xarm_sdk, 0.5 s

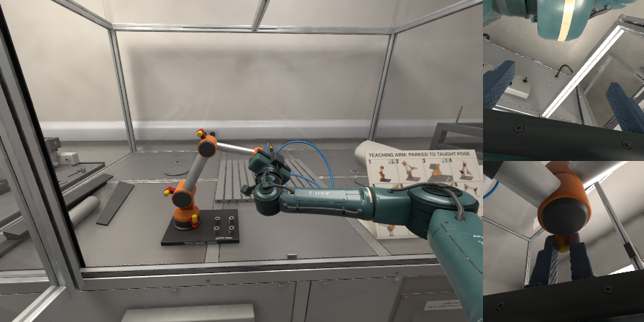R 624 -371 296, 80 -52 31, 31 78 54, 15. L 152 209 418, 2 11 -99, 11 99 11, 110. Base. Head -24 19. Camera 114 -39 463, 86 -39 -32, -41 -91 0
right.set_servo_cartesian([624.2, -370.8, 296.4, 60.6, 51.6, 32.9])
right.set_gripper_position(113)
left.set_servo_cartesian([152.3, 209.3, 418.4, 173.5, 0.1, 173.5])
left.set_gripper_position(850)
base.move(0.0, 0.0, 0.0)
head.move(-24.4, 18.9)

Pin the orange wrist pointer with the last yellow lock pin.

right.set_servo_cartesian([624.2, -370.8, 296.4, 60.7, 51.6, 32.9])
right.set_gripper_position(190)
left.set_servo_cartesian([152.3, 209.3, 418.5, 173.5, 0.1, 173.5])
